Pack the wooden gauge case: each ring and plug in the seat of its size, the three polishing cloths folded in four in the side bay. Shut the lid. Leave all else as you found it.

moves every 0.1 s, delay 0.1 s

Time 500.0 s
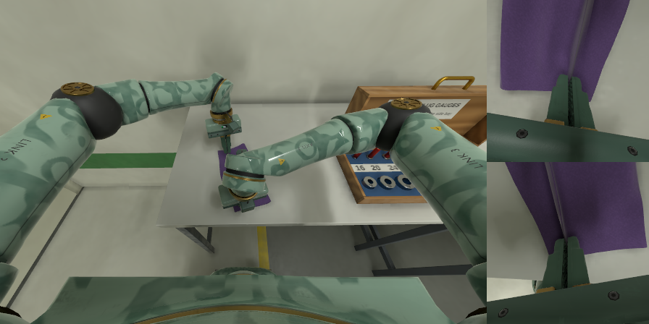C554 R497616297497599514596499528003e568551306 L483616346506597478404500473003e431545307 E500554

hold
R501502498499500499500 L499501502
L499501502
R501502498499499499510 L498501501501499500510
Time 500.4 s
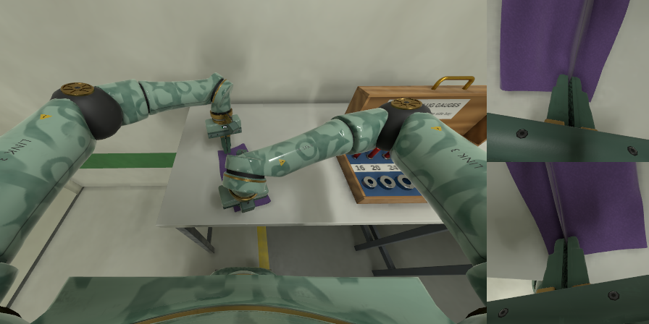C554 R497616297497599514596499528003e568551306 L483617346506597478404500473003e431545307 E500554

R500501498499499500506 L497500501501499500506
R499501498499500500510 L497500500501500500500
R498500499 L497499499501500500505
R497500499500500500515 L497499499500500500510
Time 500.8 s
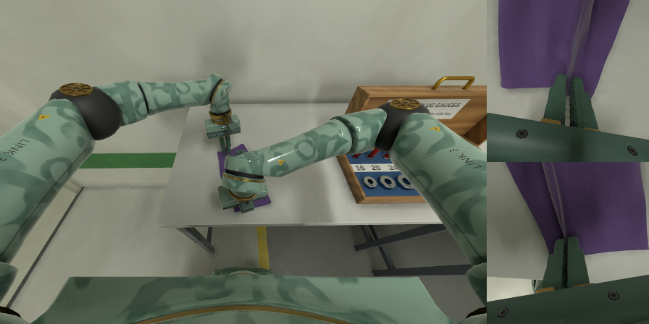C554 R497617296497599513596499528005e567551306 L482617346506598479404500473007e430545307 E500554

R497500499 L497499499500500500500
R497500499500500500505 L498499499500500500505
R497500499 L498499499
R497500499500500500505 L497500498500500500505
